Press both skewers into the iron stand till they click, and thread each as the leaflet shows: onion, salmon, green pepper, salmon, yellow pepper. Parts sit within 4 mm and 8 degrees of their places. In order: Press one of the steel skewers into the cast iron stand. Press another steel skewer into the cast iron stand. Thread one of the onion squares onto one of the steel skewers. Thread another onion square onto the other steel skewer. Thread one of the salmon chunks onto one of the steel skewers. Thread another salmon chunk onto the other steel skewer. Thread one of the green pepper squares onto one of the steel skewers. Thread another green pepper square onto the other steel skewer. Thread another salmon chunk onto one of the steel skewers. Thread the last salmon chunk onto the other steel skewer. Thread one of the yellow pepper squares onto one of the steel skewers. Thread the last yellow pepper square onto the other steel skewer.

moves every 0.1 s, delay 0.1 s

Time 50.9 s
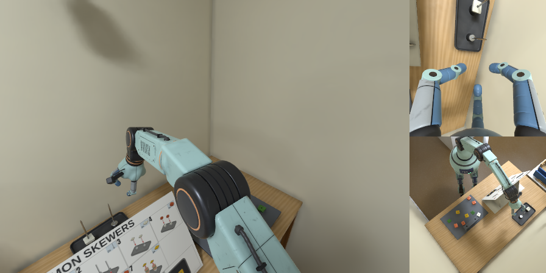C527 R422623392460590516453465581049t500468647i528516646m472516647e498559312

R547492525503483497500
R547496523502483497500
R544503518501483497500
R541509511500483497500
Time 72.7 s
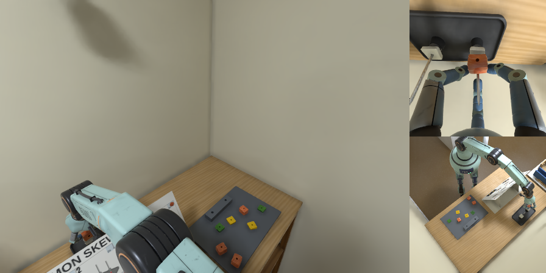C527 R382653367463589526412475460027t500475646i523512646m489507642e473578301

R500464500
R500463501499500500500
R504466503498501500500
R520477513495506501500
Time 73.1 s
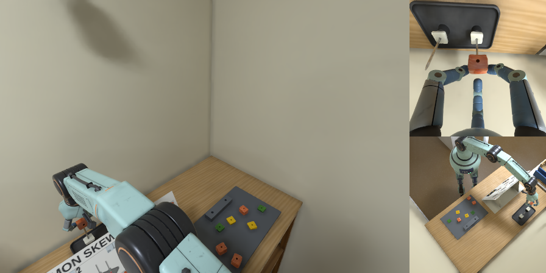C527 R382638367462589525412474460026t500475646i523513646m489507642e475573300

R537489523492511502500
R545495528490513503500
R547497530490514503500
R546497529490514502500
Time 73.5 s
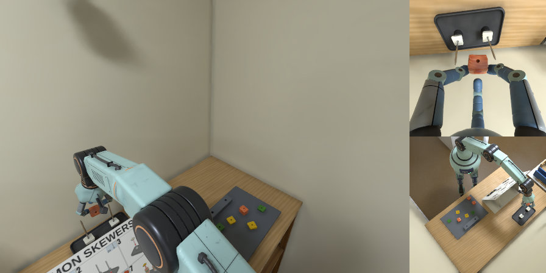C527 R395631376463590521408468475026t500476646i523513646m489507642e483566305

R545497528490513502500
R546495528491514503500
R547493529491514503500i490491496
R546491528492514503500
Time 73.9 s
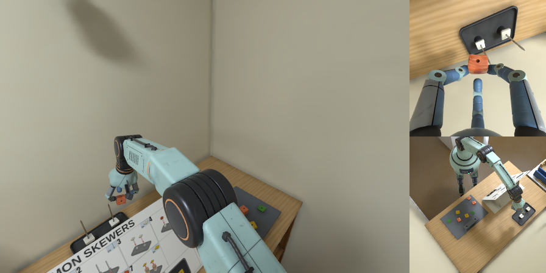C527 R415630388463592516407462500026t500476646i522513646m489507642e493562311

R545491527492514502500
R546490527492515502500
R546492526492514503500
R548495522491514502500
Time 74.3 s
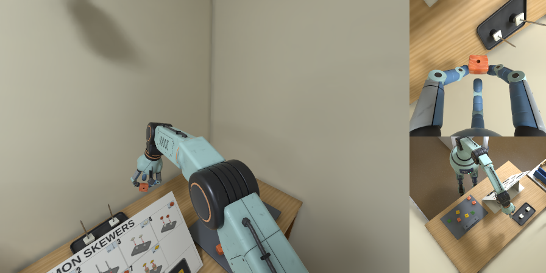C527 R436625400462592513412460525026t500475646i521513646m489507642e503562318

R549499516490515502500
R549504507490516501500t500509497i493490496
R549510499489515501500
R548515491488515500500
